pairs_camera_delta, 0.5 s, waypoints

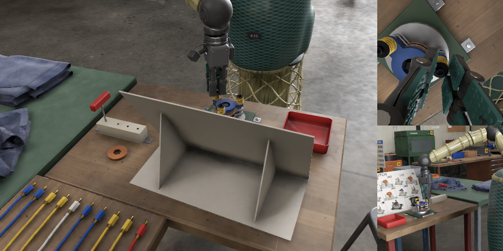R 83 -115 1006, 6 78 62, -18 -60 78, 17. Camera 658, -7 -78 -62

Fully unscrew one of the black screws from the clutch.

position x=+2 y=+0 z=+0 rotation rx=-3.9 ry=-49.2 rz=-39.7 grip=-17
